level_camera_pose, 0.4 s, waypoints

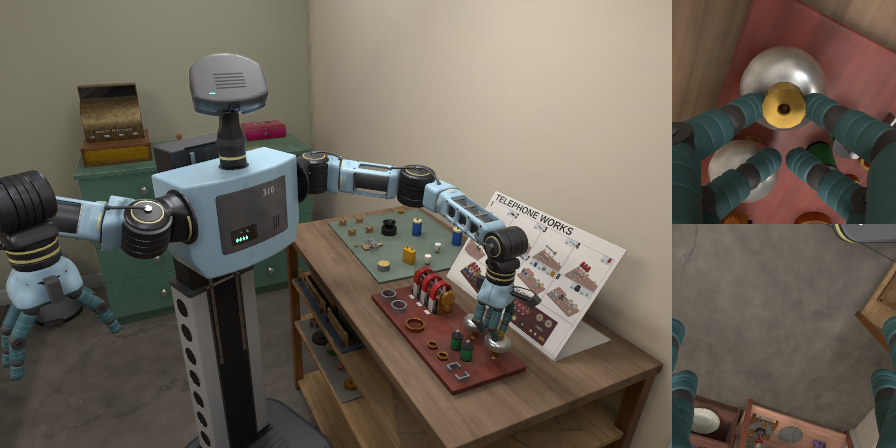R -402 423 531, 0 100 1, 67 -1 74, 112, tips 19 -66 131, 19 66 131, -19 66 131, -19 -66 131. L 352 649 845, 0 100 1, -70 0 -72, 19, tips 19 18 131, 19 -18 131, -19 -9 128, -19 9 128. Base. Camera 735, 0 41 91, 100 1 0
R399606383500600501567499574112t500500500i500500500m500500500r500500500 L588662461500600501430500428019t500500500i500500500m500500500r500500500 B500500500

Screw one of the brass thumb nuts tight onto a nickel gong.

R400606383500600501567499574112 L592662462501600500403500525005t500495499i500506498m500495501r500505501
